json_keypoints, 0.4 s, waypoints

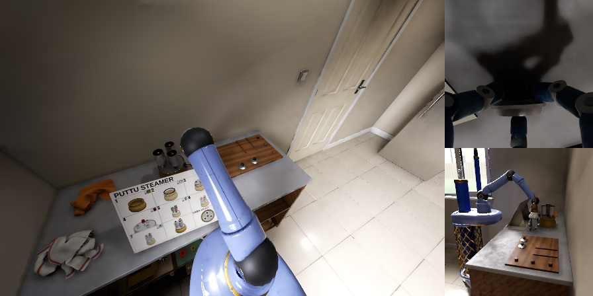R 563 -19 30, -6 -12 -99, 54 -84 7, 34, tips 0 -25 146, 22 13 146, -22 13 147. Base. Camera 15 116 785, 66 -31 -68, -42 -91 0
{"arm": {"points": [569.4, -4.7, 149.5, 547.9, 4.2, 28.7, 577.4, -41.3, 32.3], "thumb": [0.0, -25.3, 146.3], "index": [21.6, 12.6, 146.1], "middle": [-21.9, 12.6, 146.7]}, "base": [0.0, 0.0, 0.000]}

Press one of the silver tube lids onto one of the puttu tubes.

{"arm": {"points": [564.8, -13.4, 159.5, 543.4, -4.4, 38.5, 573.4, -50.8, 42.4], "thumb": [0.0, -25.8, 146.5], "index": [22.4, 12.6, 146.6], "middle": [-23.1, 13.1, 146.2]}, "base": [0.0, 0.4, 0.000]}
